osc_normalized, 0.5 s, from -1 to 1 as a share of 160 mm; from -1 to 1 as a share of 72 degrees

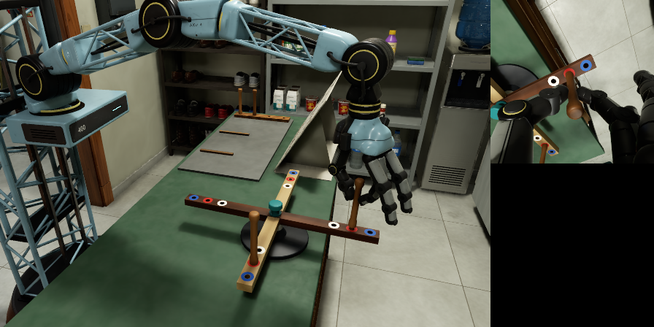R 976 -254 165, 6 -4 -100, 81 -59 7, 8, tips 0 -17 175, 30 95 176, 0 15 177, -30 95 176. Base. Camera 883 -958 574, -19 87 -45, 98 21 0

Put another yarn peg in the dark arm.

[0.005, 0.038, -0.023, 0.000, 0.000, 0.000, 1.00, 0.000, 0.000, 0.000, 0.000, 0.000, 0.000, 0.000, 0.000, 0.000, 0.000, 0.000, 0.000, 0.000, 0.000, 0.000]
